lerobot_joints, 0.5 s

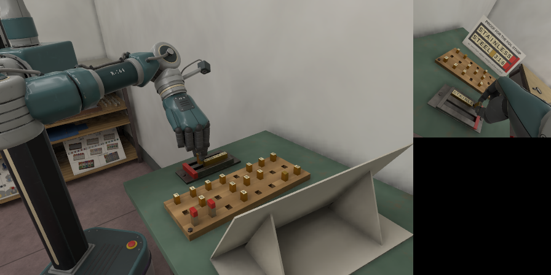R joints 93 40 -89 106 57 -104 107, 572 -150 56, 1 0 -100, 70 -72 1, 0, tips 15 36 124, 16 58 126, 6 44 66, -10 41 59, -21 40 54. Torso joints 548. Camera 738 -672 353, -24 87 -43, 97 23 -9
{"j1.pos": 92.7, "j2.pos": 39.8, "j3.pos": -89.4, "j4.pos": 105.7, "j5.pos": 56.6, "j6.pos": -104.0, "j7.pos": 106.7, "grip.pos": 0, "thumb_x.pos": 15.0, "thumb_y.pos": 35.8, "thumb_z.pos": 124.4, "index_x.pos": 15.8, "index_y.pos": 57.5, "index_z.pos": 125.7, "middle_x.pos": 6.2, "middle_y.pos": 44.1, "middle_z.pos": 66.1, "ring_x.pos": -10.2, "ring_y.pos": 41.3, "ring_z.pos": 59.2, "little_x.pos": -21.3, "little_y.pos": 40.2, "little_z.pos": 53.9, "t1.pos": 547.6}

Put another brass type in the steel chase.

{"j1.pos": 92.1, "j2.pos": 39.0, "j3.pos": -90.0, "j4.pos": 105.5, "j5.pos": 55.5, "j6.pos": -104.6, "j7.pos": 107.8, "grip.pos": 0, "thumb_x.pos": 15.7, "thumb_y.pos": 42.3, "thumb_z.pos": 122.4, "index_x.pos": 16.7, "index_y.pos": 52.1, "index_z.pos": 124.0, "middle_x.pos": 6.1, "middle_y.pos": 43.9, "middle_z.pos": 66.5, "ring_x.pos": -10.0, "ring_y.pos": 41.1, "ring_z.pos": 59.1, "little_x.pos": -20.7, "little_y.pos": 40.2, "little_z.pos": 54.0, "t1.pos": 547.6}
